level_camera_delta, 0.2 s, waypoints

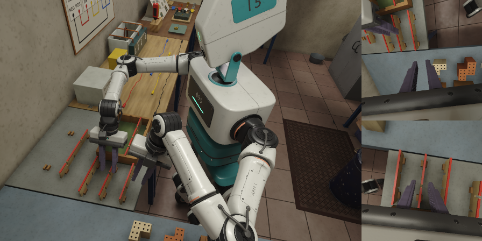R -215 803 541, -5 94 -32, -99 0 16, 34. L -73 671 420, -30 95 -3, 94 29 -17, 22. Base. Camera 1733, 6 69 72, 100 -9 0

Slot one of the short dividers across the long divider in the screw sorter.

R500500501500500500500 L505500474496499502500 B500500500
